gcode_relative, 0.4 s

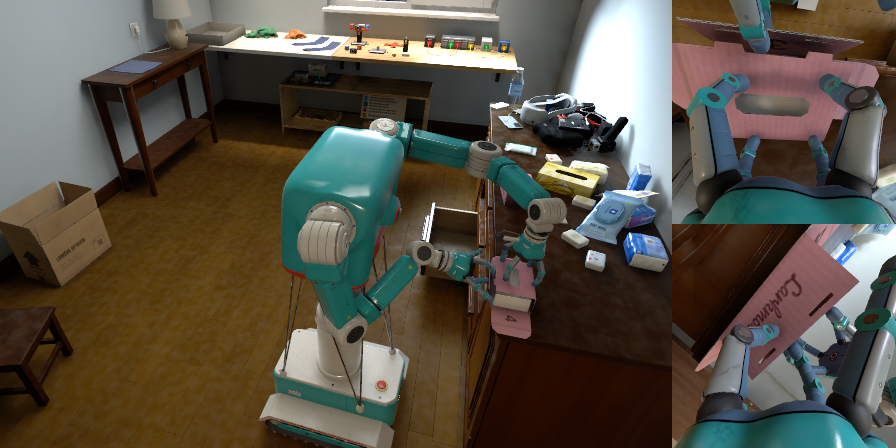R 441 13 63, 93 18 -32, 33 0 95, 18, tips 0 -17 124, 98 0 106, 0 15 123, -94 0 110. L 520 40 80, -9 4 -99, -78 62 10, 95, tips 0 54 123, 54 0 123, 0 -54 123, -54 0 123. Base. Camera 299 -1032 924, -24 78 -58, 96 29 0

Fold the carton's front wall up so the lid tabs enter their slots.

T1 G91 G1 X4.5 Y0.1 Z1.8 A0.0 B0.0 C0.0 S17.4
T2 G91 G1 X0.0 Y0.0 Z0.0 A0.0 B0.2 C0.1 S94.6
